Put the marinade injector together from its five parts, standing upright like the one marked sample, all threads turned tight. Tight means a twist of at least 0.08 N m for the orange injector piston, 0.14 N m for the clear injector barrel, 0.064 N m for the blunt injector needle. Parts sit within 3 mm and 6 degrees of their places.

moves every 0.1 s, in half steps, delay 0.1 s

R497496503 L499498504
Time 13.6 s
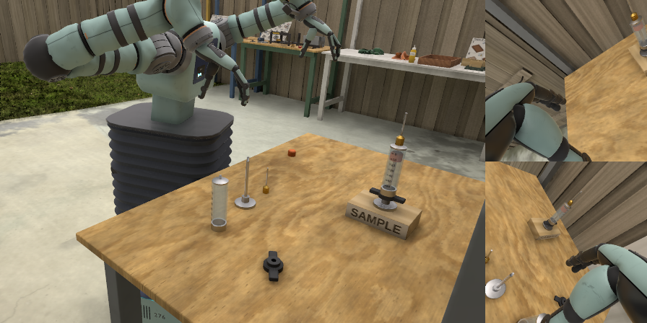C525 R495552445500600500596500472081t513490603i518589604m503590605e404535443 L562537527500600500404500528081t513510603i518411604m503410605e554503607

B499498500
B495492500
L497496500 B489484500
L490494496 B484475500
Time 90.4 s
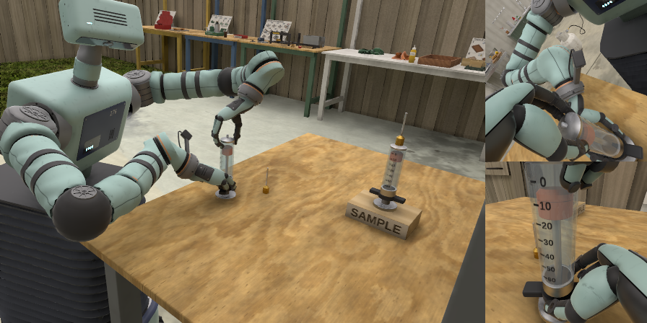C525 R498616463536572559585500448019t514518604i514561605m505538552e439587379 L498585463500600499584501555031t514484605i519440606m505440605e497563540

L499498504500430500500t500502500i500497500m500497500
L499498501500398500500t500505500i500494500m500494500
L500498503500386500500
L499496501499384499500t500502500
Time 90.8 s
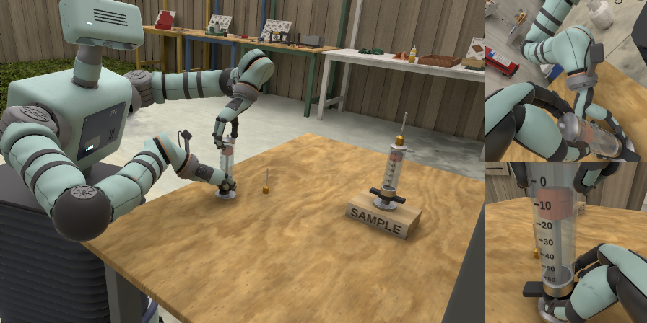C525 R498616463536572559585500448019t514518604i514561605m505538552e439587379 L498585464501600501549499587037t513486605i519436606m505437605e498563550

L499496501497384500500t499500500e484446535
R499500501 L499494501497384500500
L497496500499384499500
L499496499499384499500
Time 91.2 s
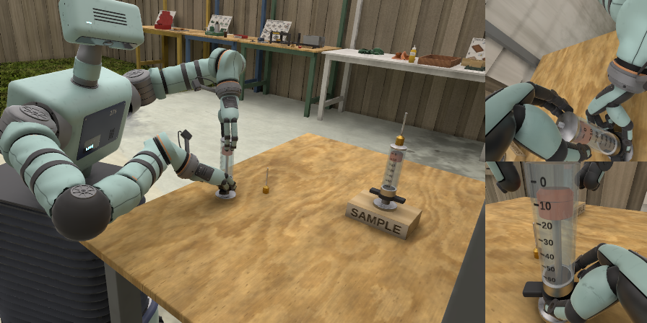C525 R498616463536572559585500448019t514518604i514561605m505538552e439587379 L498585464500600501464499593043t513489605i520433606m506433605e494550558

L500494500499384499500
L500494500499384499500
L500496500501384499500
L499496501503382497500t500497500i500503500m500503500
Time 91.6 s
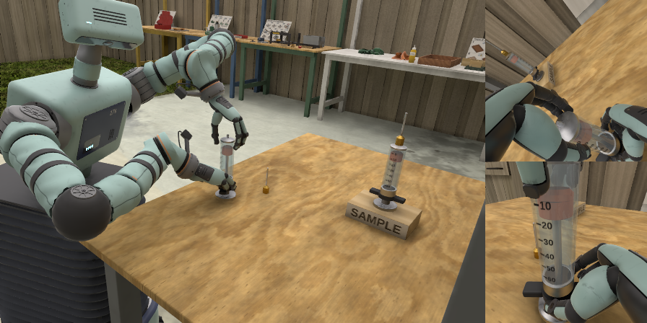C525 R498616463536572559585500448019t514518604i514561605m505538552e439587379 L498585464498600500405499532043t513488605i520433606m506433605e487531545

L499494501503382497500t500495500i500505500m500505500
L499492501501388499500t500495500
L499492501500414497500t500495500i500506500m500505500
L499494501500448497500t500496500i500506500m500505500
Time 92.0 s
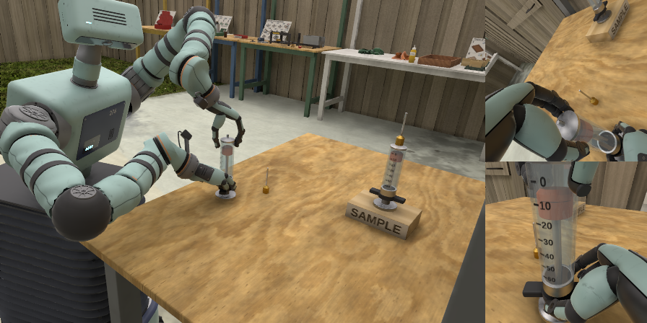C525 R498616463536572560585500448019t514518604i514561605m505538552e439587379 L498585464499600499415499447035t513485605i520437606m506437605e472518522

L500496503501492499500t500495500i500504500m500499500
L500498503501532499500t501497499i500502499m500501499
Rt503532488 L499498504500572500500t501491498i500504498m500504498
L497498503500602500500t501487497i499507498m500507498e569534592
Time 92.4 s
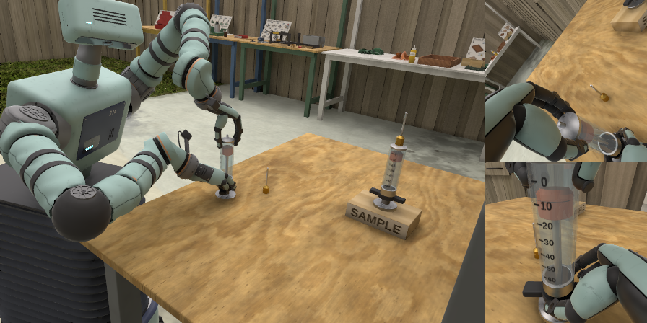C525 R498616463536572560585500448019t514518604i514561605m505538552e439587379 L498585463500600500425500434032t512483605i520439606m506438606e469517519

L499498504500614500500
L500496503499616501500t500487497i499508498m500507498
L499496501499616501500
L499498501499616499500
